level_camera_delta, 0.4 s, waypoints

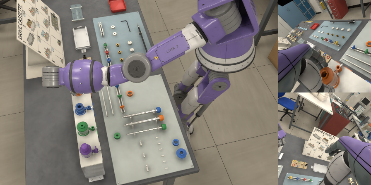R -59 661 953, 0 100 0, -99 0 11, 96, tips 15 -12 123, 21 106 124, 4 106 125, -13 107 122. L -256 985 713, 0 100 0, -18 0 -98, 49, tips 16 -15 125, 24 -79 126, 6 -79 126, -10 -41 61. Base. Camera 1141, 0 82 57, 100 0 0

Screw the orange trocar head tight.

R500500500 L500500500500463500501t500501500i500499500m500499500r500501504 B500500500
